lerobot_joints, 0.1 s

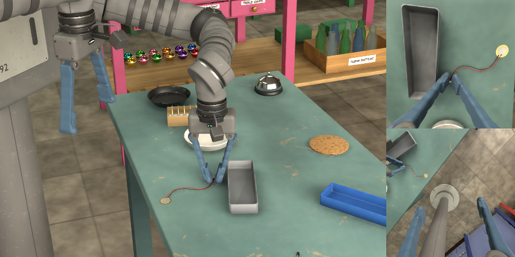R joints 118 37 -96 119 -100 108 -143, 399 -115 258, 0 0 -100, 15 -99 0, 124. L joints 69 35 -77 101 -145 115 -37, 513 140 12, 0 0 -100, -89 -45 0, 5. Camera 1149 -917 770, -48 75 -46, 85 53 -4
{"right_j1.pos": 118.3, "right_j2.pos": 37.2, "right_j3.pos": -96.4, "right_j4.pos": 118.9, "right_j5.pos": -99.6, "right_j6.pos": 108.0, "right_j7.pos": -143.2, "right_grip.pos": 100, "left_j1.pos": 69.0, "left_j2.pos": 34.8, "left_j3.pos": -77.1, "left_j4.pos": 101.1, "left_j5.pos": -144.8, "left_j6.pos": 115.0, "left_j7.pos": -37.5, "left_grip.pos": 4}

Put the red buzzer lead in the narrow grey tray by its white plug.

{"right_j1.pos": 118.3, "right_j2.pos": 37.2, "right_j3.pos": -96.4, "right_j4.pos": 118.8, "right_j5.pos": -99.6, "right_j6.pos": 108.0, "right_j7.pos": -143.3, "right_grip.pos": 100, "left_j1.pos": 68.8, "left_j2.pos": 34.8, "left_j3.pos": -77.2, "left_j4.pos": 100.9, "left_j5.pos": -144.9, "left_j6.pos": 114.7, "left_j7.pos": -37.4, "left_grip.pos": 0}
